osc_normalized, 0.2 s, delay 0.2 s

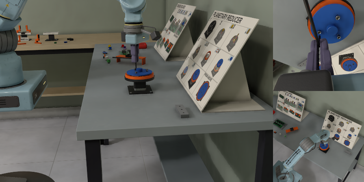R 556 -144 121, 1 0 -100, 53 85 0, 3. Camera 469 -1267 349, 8 95 -29, 100 -9 -2

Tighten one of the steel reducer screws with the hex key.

[-0.001, 0.001, -0.051, 0.000, 0.000, 0.000, 1.00]
